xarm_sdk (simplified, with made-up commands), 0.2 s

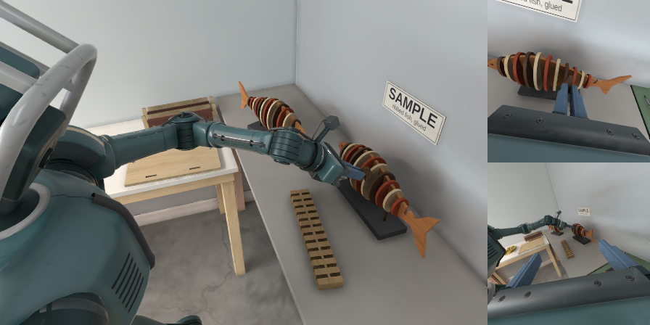R 333 -407 316, 53 84 -8, 84 -54 -2, 110. L 649 82 183, 82 -17 -55, -20 -98 0, 6. Base. Camera 204 -372 681, 27 75 -60, 91 -40 -8
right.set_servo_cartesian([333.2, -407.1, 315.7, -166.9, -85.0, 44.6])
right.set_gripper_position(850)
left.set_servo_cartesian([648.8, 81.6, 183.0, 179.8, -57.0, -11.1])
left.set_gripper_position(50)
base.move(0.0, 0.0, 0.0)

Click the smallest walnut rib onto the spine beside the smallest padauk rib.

right.set_servo_cartesian([333.1, -407.2, 315.7, -166.8, -85.0, 44.5])
left.set_servo_cartesian([673.1, 34.0, 181.0, 179.8, -57.0, -9.1])
left.set_gripper_position(3)
base.move(0.0, 0.1, 0.0)
